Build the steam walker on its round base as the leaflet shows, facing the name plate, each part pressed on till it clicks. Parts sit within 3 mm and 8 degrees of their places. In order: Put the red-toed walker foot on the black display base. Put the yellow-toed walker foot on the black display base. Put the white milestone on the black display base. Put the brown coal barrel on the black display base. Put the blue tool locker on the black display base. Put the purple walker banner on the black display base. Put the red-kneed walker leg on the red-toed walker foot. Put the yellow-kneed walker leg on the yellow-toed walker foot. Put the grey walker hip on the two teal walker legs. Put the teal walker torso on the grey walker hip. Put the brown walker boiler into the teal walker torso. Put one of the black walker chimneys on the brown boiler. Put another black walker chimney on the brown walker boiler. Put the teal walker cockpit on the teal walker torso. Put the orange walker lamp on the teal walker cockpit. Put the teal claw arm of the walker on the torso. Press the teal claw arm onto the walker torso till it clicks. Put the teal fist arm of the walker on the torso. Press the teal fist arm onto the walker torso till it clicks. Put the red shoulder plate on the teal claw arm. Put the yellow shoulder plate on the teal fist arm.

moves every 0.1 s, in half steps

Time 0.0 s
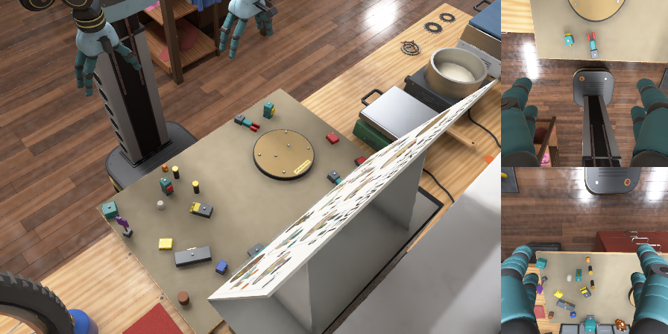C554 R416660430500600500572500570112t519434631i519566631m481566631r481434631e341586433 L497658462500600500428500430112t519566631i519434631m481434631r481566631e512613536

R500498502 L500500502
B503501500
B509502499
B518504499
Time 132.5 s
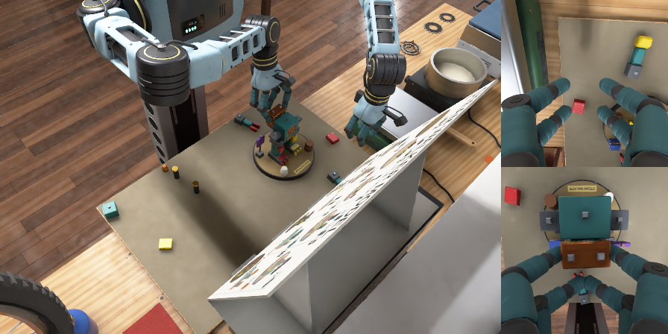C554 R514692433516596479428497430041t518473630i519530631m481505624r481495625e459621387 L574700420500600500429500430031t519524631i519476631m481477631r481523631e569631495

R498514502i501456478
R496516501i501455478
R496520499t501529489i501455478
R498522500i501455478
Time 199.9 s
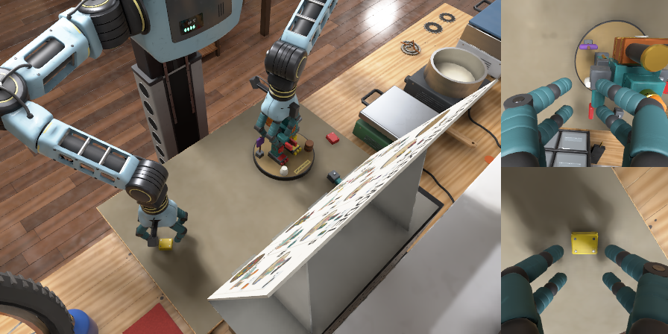C554 R449719356500600500400500496045t519470631i519530631m481530631r481470631e383634381 L516687409498600499569502572025t519519629i519478631m481478631r481522631e548605474

L498508500t500504503
L498500500
L500492500t500504503
L500488502
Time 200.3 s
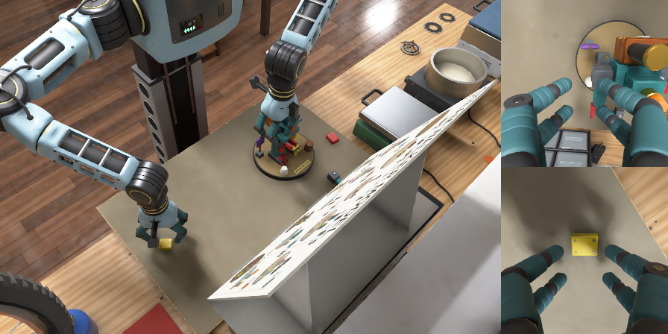C554 R449720356500600500400500496045t519470631i519530631m481530631r481470631e383634381 L515686409497600499569502572027t519522631i519478631m481478631r481522631e547605474

L502490502
hold
Lt500499499
Lt500498499
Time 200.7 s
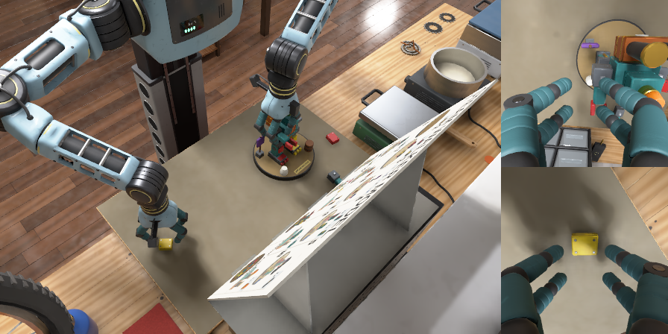C554 R449719356500600500400500496045t519470631i519530631m481530631r481470631e383634381 L516685408497600498569503572028t519523632i519478631m481478631r481522631e548604475

Lt500498499
L500496502t500505499i500495500m500495500r500505500
L499482504t500517500i500483500m500483500r500517500
L501462504500502500500t500528500i500472500m500472500r500528500
L503436505500510500500t500523500i500475500m500475500r500525500
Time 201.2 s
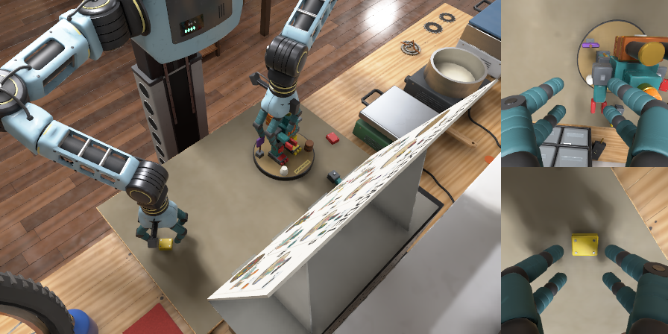C554 R449719356500600500400500496045t519470631i519530631m481530631r481470631e383634381 L516683408497600498569503572057t519538632i519465632m481464632r481536632e548603476

L507420504500522500500
L516434504500548500500t500509499r500507499
L526462502500576500500t500504499
L534488502500596500500t500501500
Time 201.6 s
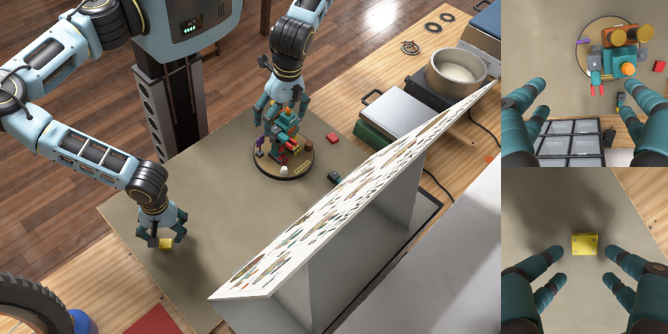C554 R449719356500600500400500496045t519470631i519530631m481530631r481470631e383634381 L518672409497600498584503555087t519552631i519449631m481449631r481551631e549601478

L536498502500604498500
L538502503500606498500t500499500
L538502503500608498500
L538502503500608498500
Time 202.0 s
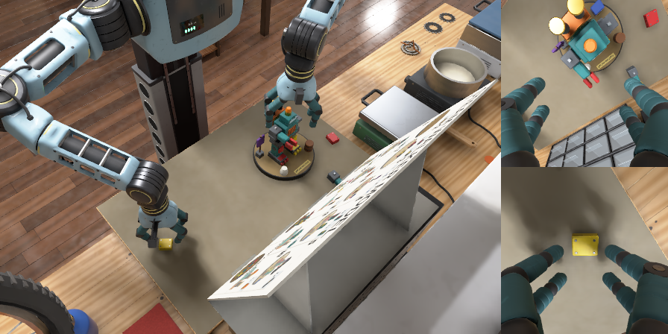C554 R449719356500600500400500496045t519470631i519530631m481530631r481470631e383634381 L523672408497600500600503506087t519552631i519449631m481449631r481552631e553606479

L541502501498608500500
L541502499498606500500
L541506499498606500500
L541516499498606498500
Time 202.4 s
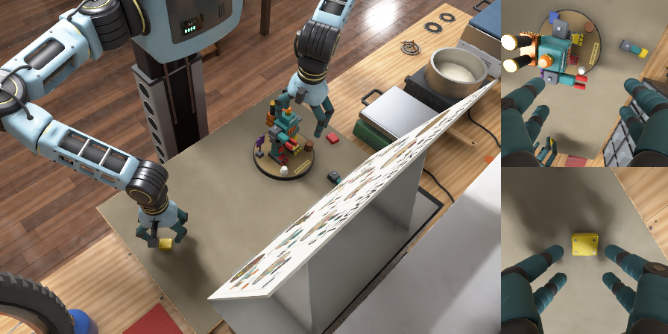C554 R449719356500600500400500496045t519470631i519530631m481530631r481470631e383634381 L531673408498600502580503441086t519551631i519449631m481449631r481552631e555610480

L541528499498606498500
L540536497498604498500
L540540497498604500500e507528495
L540544495498602500500
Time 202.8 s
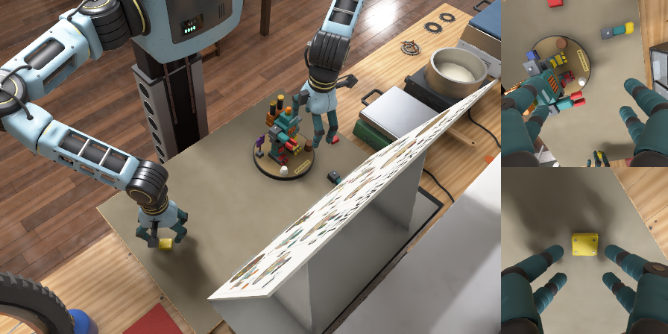C554 R449719356500600500400500496045t519470631i519530631m481530631r481470631e383634381 L537678407499600502533502406086t519551631i519449631m481449631r481552631e557615480

L538546496498602500500
L538546494498602500500
L538546494498604500500
L538546494498604500500
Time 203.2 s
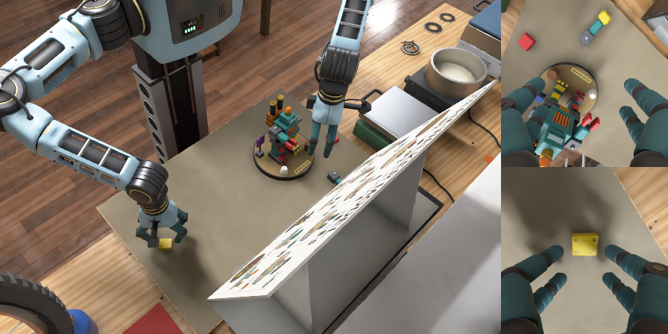C554 R449719356500600500400500496045t519470631i519530631m481530631r481470631e383634381 L544686405500600502475502403086t519551631i519449631m481449631r481552631e559620479

L536546494498604500500
L536546494498602500500
L536546494498602500500
L536546496498602500500
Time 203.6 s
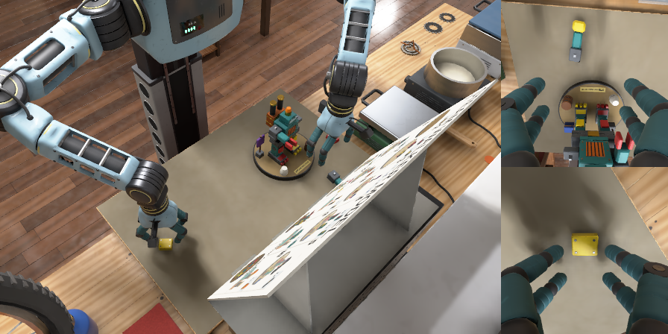C554 R449719356500600500400500496045t519470631i519530631m481530631r481470631e383634381 L550693404500600501425501434086t519551631i519449631m481449631r481552631e559626479

L534546495498604500500
L534546495498604500500
L534546495498604500500
L534548495500602500500
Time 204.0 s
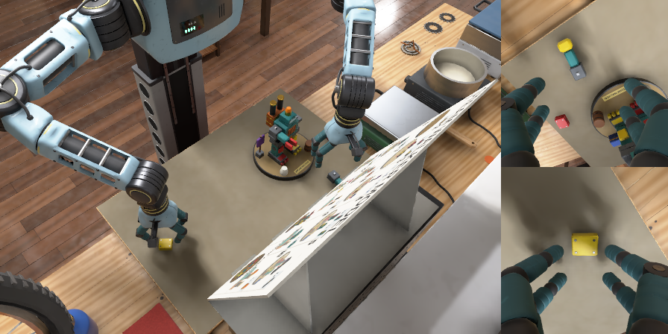C554 R449719356500600500400500496045t519470631i519530631m481530631r481470631e383634381 L556701402500600500401500487086t519551631i519449631m481448631r481552631e559632478

L534546495500602500500
L534546495500602500500
L533546497498602500500
L533544497498600500500
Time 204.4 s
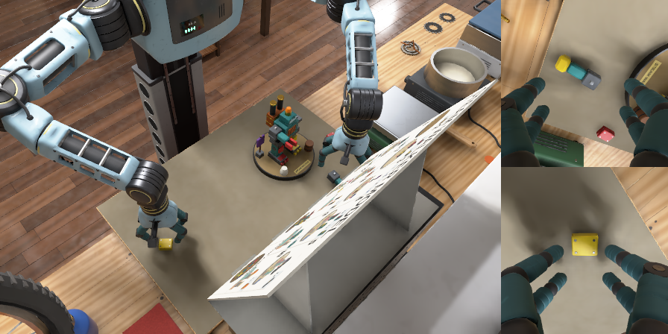C554 R449719356500600500400500496045t519470631i519530631m481530631r481470631e383634381 L561709401500600500410500544086t519551631i519449631m481448631r481552631e557637476

L531542499498594500500
L523538499500570500500
L514532501500546500500
L505522503
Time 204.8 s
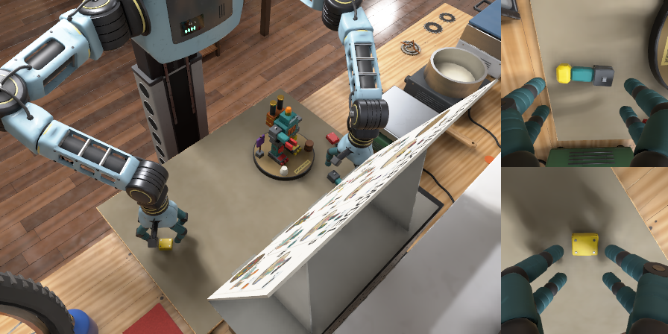C554 R449719356500600500400500496045t519470631i519530631m481530631r481470631e383634381 L565716400500600500437500578086t519551631i519449631m481448631r481552631e555642474

hold
hold
hold
hold
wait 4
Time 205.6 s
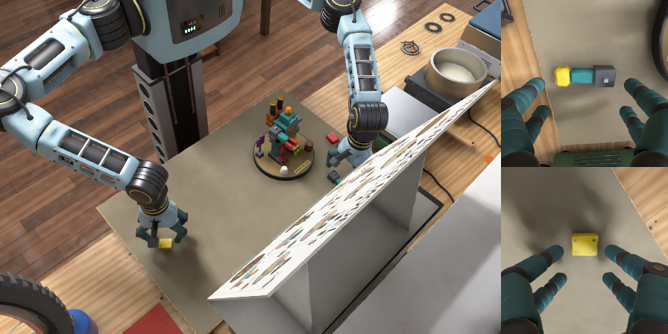C554 R449719356500600500400500496045t519470631i519530631m481530631r481470631e383634381 L566717400500600500440500580086t519551631i519449631m481448631r481552631e555642474

L499506504
L497514503
L497522503
L498522502
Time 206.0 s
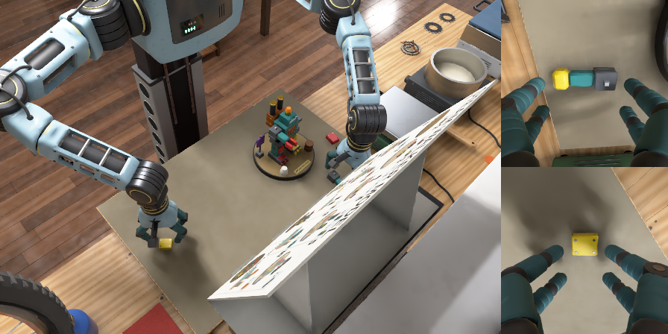C554 R449719356500600500400500496045t519470631i519530631m481530631r481470631e383634381 L565720400500600500440500580086t519551631i519449631m481448631r481552631e554643474

L500520502
L499514504
L499510504
hold
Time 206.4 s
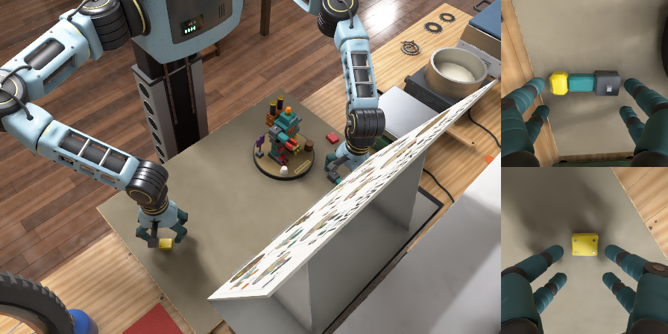C554 R449719356500600500400500496045t519470631i519530631m481530631r481470631e383634381 L565723400500600500440500580086t519551631i519449631m481448631r481552631e553645473

hold
hold
hold
Lt500488500i500511500m500511500r500487500
L499500504
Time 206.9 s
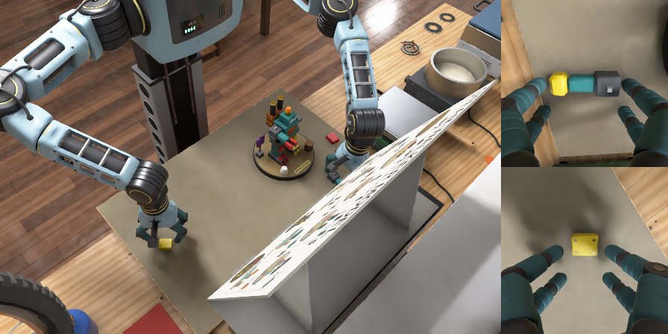C554 R449719356500600500400500496045t519470631i519530631m481530631r481470631e383634381 L565723400500600500440500580076t519545631i519453632m481453632r481546631e553645473

L499502504t500488500i500511500m500511500r500488500
Lt500501500i500498500m500510500r500488500
Lt500501500m500511500r500488500
L499498504m500511500r500488500
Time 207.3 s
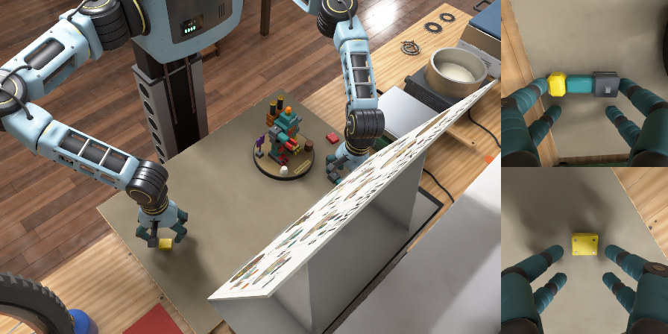C554 R449719356500600500400500496045t519470631i519530631m481530631r481470631e383634381 L565723400500600500440500580074t519544631i519453631m481465632r481532631e553645473

Lm500512500r500489500
L501492504m500505500r500495500
L499480504i500499500m500506500r500496500
L497464505t500494500i500508500m500509498r500492498
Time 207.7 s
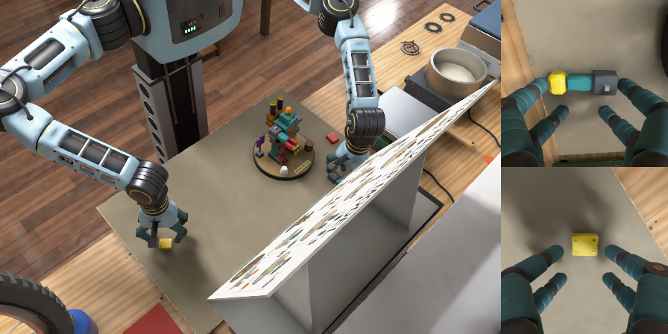C554 R449719356500600500400500496045t519470631i519530631m481530631r481470631e383634381 L565721400500600500440500580074t519543631i519453631m481474632r481524631e553645473

L483440519500498500500t500482498i500527497m500525491r500477491
L469416536500496500500t500499500i500501500m500503499r500499500e544438543
L455396553500494500500t500489499i500518499m500512496r500489497e553426557
L444384565500492500500t500477496i500535494m500519490r500481491
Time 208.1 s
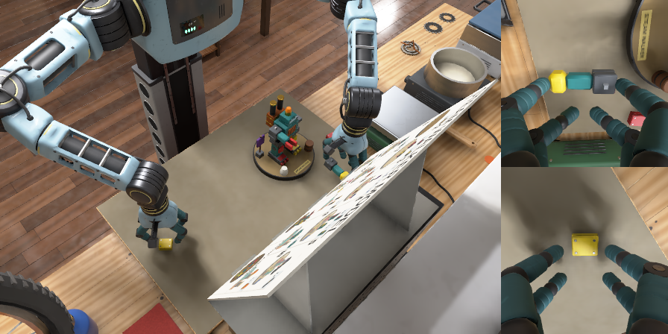C554 R449720356500600500400500496045t519470631i519530631m481530631r481470631e383634381 L560708405501600499439501579070t519541631i519455631m481488628r481512628e560636479

L439378570502490502500t500470493i500546488m500530482r500470482
L437376572502490502500m500522487r500478486
L437376572502490502500t500468492i500549485m500523486r500477485
L434380573502490500500i500549486
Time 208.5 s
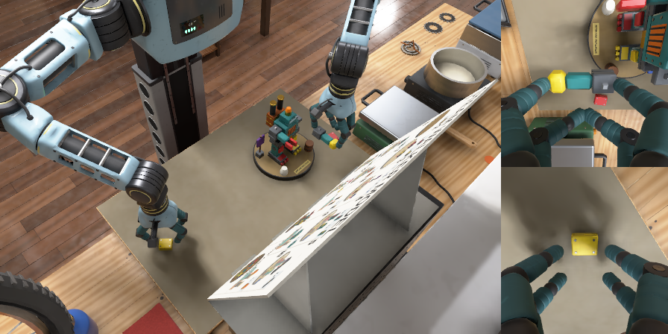C554 R449719356500600500400500496045t519470631i519530631m481530631r481470631e383634381 L550688416501600498434502575067t519539630i519455631m481495625r481505625e566625491

L429396578504490501500
L428422580504490501500
L444484565503492503500t500508505i500489505m500481505r500518505
L464540541502494502500t500511507
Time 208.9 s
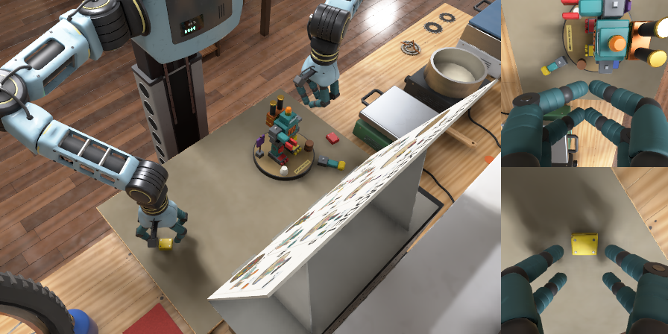C554 R449719356500600500400500496045t519470631i519530631m481530631r481470631e383634381 L539678428501600499431501572009t519516627i519491626m481491627r481510627e568618499

L483552521t500511506
L494536509
hold
Lm500499501
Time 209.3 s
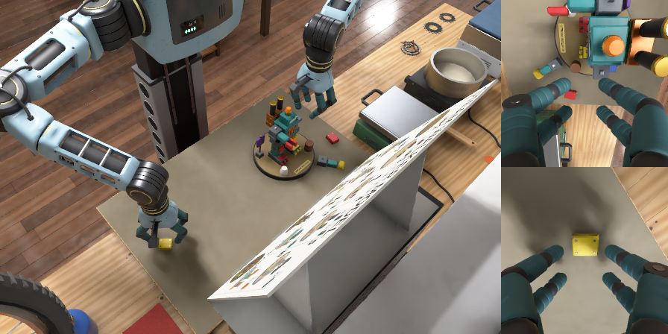C554 R449720356500600500400500496045t519470631i519530631m481530631r481470631e383634381 L538684429500600500430500571029t519523631i519477631m481477630r481523631e569621499

hold
hold
L502498500500490500500
L504496499500476500500
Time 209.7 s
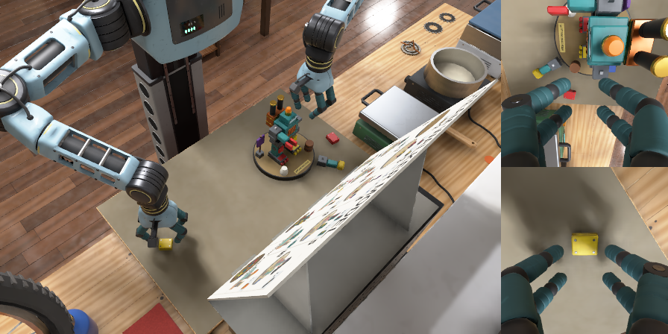C554 R449719356500600500400500496045t519470631i519530631m481530631r481470631e383634381 L538684429500600500428500569029t519523631i519477631m481477631r481523631e569621499

L509494498500450500500
L513492495500428500500
L516494493500410500500
L518498492498400500500
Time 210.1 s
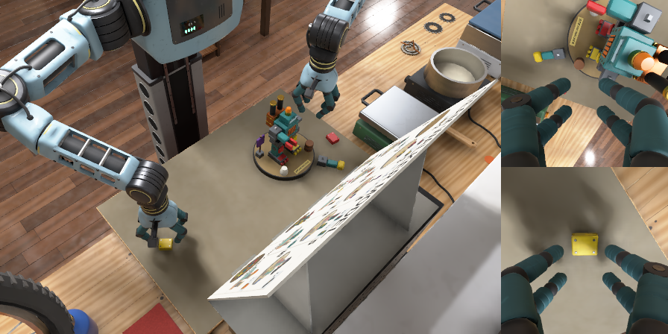C554 R449719356500600500400500496045t519470631i519530631m481530631r481470631e383634381 L540683428500600500406500535030t519523631i519477631m481477631r481523631e569620499

L518508492498396500500e497494495
L520516492498396500500
L518520492500396500500
L518524492500394500500
